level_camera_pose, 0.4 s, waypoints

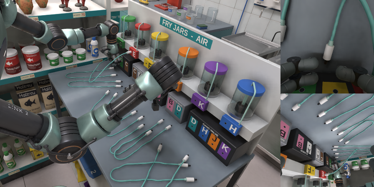R 52 445 619, -14 75 65, -98 0 -21, 126, tips 0 -75 146, 12 74 147, -12 74 147. L -121 630 1159, 6 100 7, -58 -3 82, 23, tips 0 20 130, 12 -20 131, -12 -20 130. Base. Camera 1516, 4 59 81, 100 -7 0
R513611405486575565402500479126t500500500i500500500m500500500 L470657540506600507442497582023t500500500i500500500m500500500 B500500500

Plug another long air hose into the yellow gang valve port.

L470658539506600506442498582023
